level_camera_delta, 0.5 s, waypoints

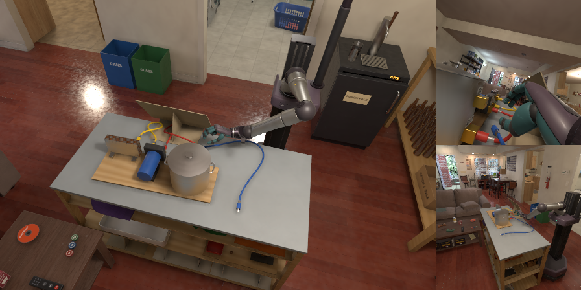R -9 1180 1087, -79 55 -27, -61 -76 23, 28, tips 15 25 124, 24 69 125, 6 68 125, -10 40 66, -21 39 60. Base. Camera 1325, 3 75 66, 100 -4 0

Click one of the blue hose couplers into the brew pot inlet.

R515529517465549463499t500501500i500500500r500500500l500500500 B500500500
